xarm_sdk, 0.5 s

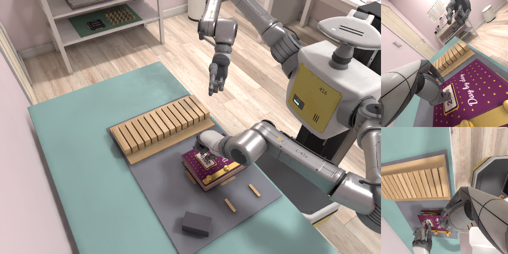R 505 -140 157, 62 76 -18, -11 -14 -98, 0, tips 17 39 134, 17 63 135, 7 47 80, -11 43 71. L 625 46 67, 16 -18 -97, -19 96 -21, 13, tips 17 -39 134, 14 -90 135, 7 -47 80, -11 -43 71. Base. Camera 935 540 853, -30 -59 -75, -89 45 1
right.set_servo_cartesian([505.2, -140.1, 157.1, -100.1, 0.0, -39.4])
right.set_gripper_position(0)
right.move_thumb(16.6, 39.0, 134.1)
right.move_index(17.3, 62.9, 135.1)
right.move_middle(6.6, 47.1, 80.5)
right.move_ring(-10.6, 43.2, 71.4)
left.set_servo_cartesian([625.1, 46.1, 66.8, -167.9, 6.7, -167.6])
left.set_gripper_position(103)
left.move_thumb(16.8, -39.5, 133.8)
left.move_index(14.1, -89.7, 135.0)
left.move_middle(7.0, -47.0, 80.1)
left.move_ring(-10.8, -43.4, 71.2)
base.move(0.0, 0.0, 0.0)

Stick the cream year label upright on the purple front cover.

right.set_servo_cartesian([505.9, -140.4, 156.7, -100.1, 0.1, -39.4])
right.move_thumb(16.4, 38.8, 134.1)
right.move_index(17.2, 63.1, 135.2)
right.move_middle(6.5, 47.2, 80.6)
right.move_ring(-10.6, 43.3, 71.1)
left.set_servo_cartesian([629.1, 30.4, 74.1, -167.8, 6.4, -167.6])
left.set_gripper_position(101)
left.move_thumb(16.9, -39.3, 134.0)
left.move_index(19.1, -90.7, 135.0)
left.move_middle(7.0, -47.4, 79.3)
left.move_ring(-10.8, -43.9, 71.2)
base.move(0.1, 0.0, 0.0)
